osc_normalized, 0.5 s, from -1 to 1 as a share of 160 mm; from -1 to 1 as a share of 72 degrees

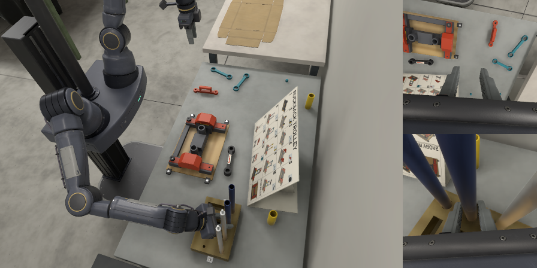R 683 -334 76, 66 38 -64, 50 -87 0, 26. L 404 231 431, 4 0 -100, -7 100 0, 33. Base. Camera 787 -667 1095, -25 54 -80, 95 30 -10

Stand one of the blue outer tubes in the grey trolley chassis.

[-0.003, -0.003, 0.149, 0.000, 0.000, 0.000, 0.99, 0.000, 0.000, 0.000, 0.000, 0.000, 0.000, 0.39, 0.000, 0.000, 0.000]
